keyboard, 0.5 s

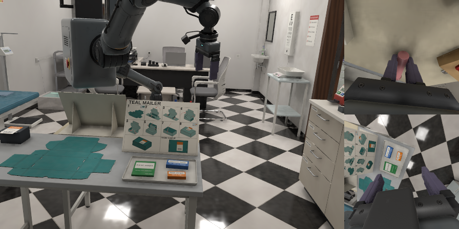R 137 164 1153, 3 97 23, 44 19 -88, 94. L -50 660 1879, 20 90 -38, 89 0 46, 24. Base. Camera 681, 1 28 96, 100 -4 0

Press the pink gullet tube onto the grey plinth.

L> a3 r25 w6 i3 e3 l4 x24
